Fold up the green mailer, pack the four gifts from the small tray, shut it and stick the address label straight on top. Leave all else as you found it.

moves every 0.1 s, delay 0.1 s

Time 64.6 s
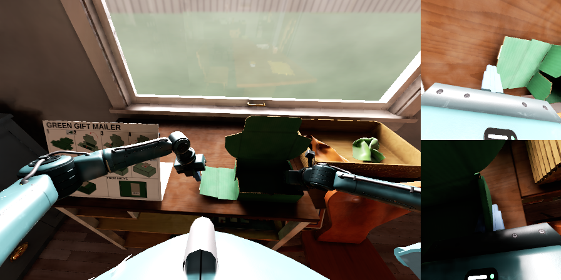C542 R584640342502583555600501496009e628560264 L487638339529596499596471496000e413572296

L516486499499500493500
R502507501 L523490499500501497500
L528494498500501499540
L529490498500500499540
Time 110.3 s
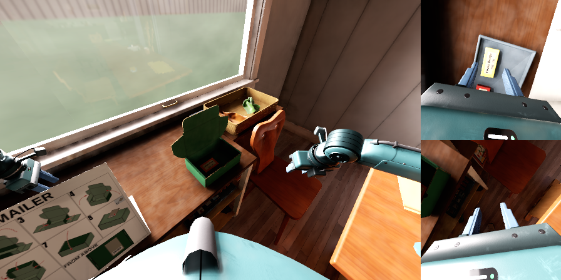C542 R576611330502593536600500495042e630550261 L348635327520597514558500418054e370552258

L500529499
L500525500
L499522500
L500521500
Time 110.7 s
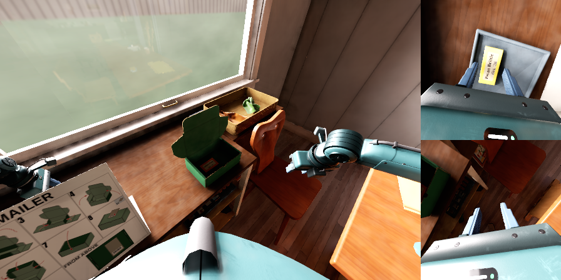C542 R576611330502593536600500495042e630550261 L348647326520597514558500419054e373558263

L500513500
hold
hold
hold
L500500500500500500496
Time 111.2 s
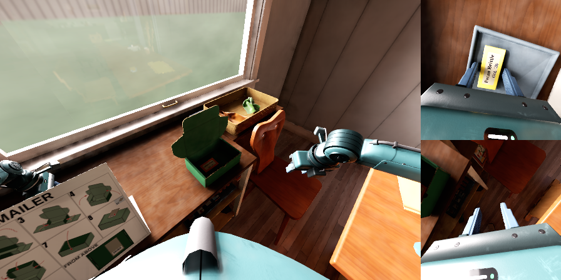C542 R576611330502593536600500495042e630550261 L348651326520597514558500419054e376562265

hold
L500499501500499500496
hold
L499500500500500500496
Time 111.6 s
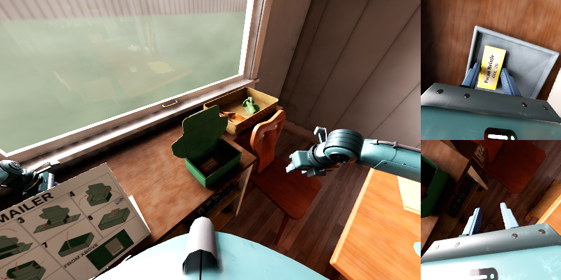C542 R576611330502593536600500495042e630550261 L348651327520597514559500419046e376562265

hold
L500500500500500500496
hold
L500500500500500500496
